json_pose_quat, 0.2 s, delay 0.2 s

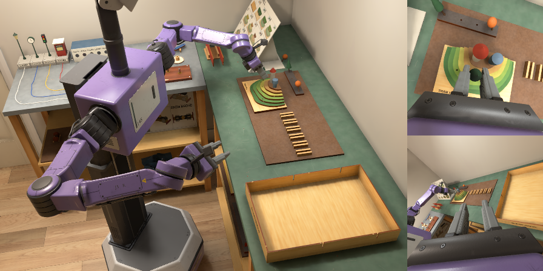R 504 -215 1215, 32 90 -30, 81 -42 -40, 30. L 419 560 969, 44 28 -85, 57 -82 2, 24. Base. Camera 832 -1015 2053, -32 67 -67, 92 38 -6
{"right": {"position": [0.504, -0.215, 1.215], "rotation": [0.436, -0.744, -0.314, -0.397], "gripper": 0.030}, "left": {"position": [0.419, 0.560, 0.969], "rotation": [0.071, -0.918, -0.288, -0.262], "gripper": 0.024}, "base": [0.000, 0.000, 0.000]}

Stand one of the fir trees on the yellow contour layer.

{"left": {"position": [0.415, 0.554, 0.942], "rotation": [0.075, -0.924, -0.264, -0.267], "gripper": 0.016}}
